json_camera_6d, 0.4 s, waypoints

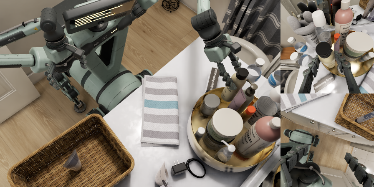R -250 -57 980, 7 64 77, -65 61 -45, 116. L 328 -50 933, 55 71 44, -61 70 -36, 48. Camera 1016, 1 -46 -89
{"right": {"position": [-0.250, -0.057, 0.980], "rotation": [0.757, 0.466, -0.458, -0.650, 0.611, -0.452], "gripper": 0.116}, "left": {"position": [0.328, -0.050, 0.933], "rotation": [0.564, 0.070, -0.823, -0.613, 0.703, -0.360], "gripper": 0.048}}

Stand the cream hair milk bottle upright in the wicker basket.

{"right": {"position": [-0.250, -0.057, 0.980], "rotation": [0.757, 0.466, -0.458, -0.650, 0.611, -0.452], "gripper": 0.116}, "left": {"position": [0.310, -0.089, 0.881], "rotation": [0.559, 0.068, -0.827, -0.617, 0.701, -0.359], "gripper": 0.039}}
